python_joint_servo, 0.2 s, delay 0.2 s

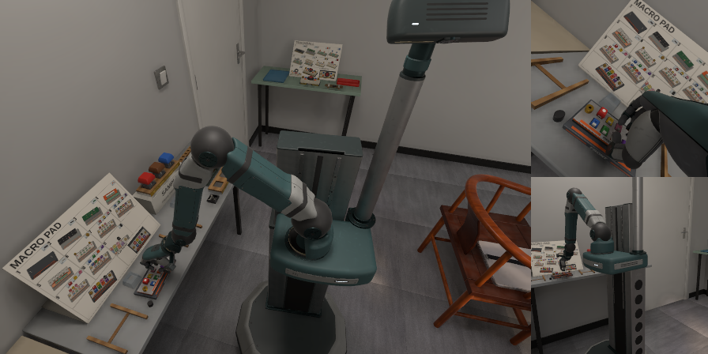R joints 85 42 123 -25 11, 130 -509 798, 12 -6 -99, -6 -100 5, 7, tips 18 31 107, 18 63 108, 7 43 74. Torso joints 617. Base. Camera 583 -51 1691, -75 -12 -65, -16 99 1
arm.servo_j([1.477, 0.729, 2.142, -0.435, 0.187])
arm.gripper.move(0.007)
arm.move_thumb(0.018, 0.031, 0.107)
arm.move_index(0.018, 0.063, 0.108)
arm.move_middle(0.007, 0.043, 0.074)
torso.move(0.617)
base.move(0.000, 0.000, 0.000)

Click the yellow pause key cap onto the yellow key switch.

arm.servo_j([1.478, 0.729, 2.142, -0.435, 0.187])
arm.gripper.move(0.008)
arm.move_middle(0.007, 0.044, 0.074)
base.move(-0.080, 0.000, -0.005)
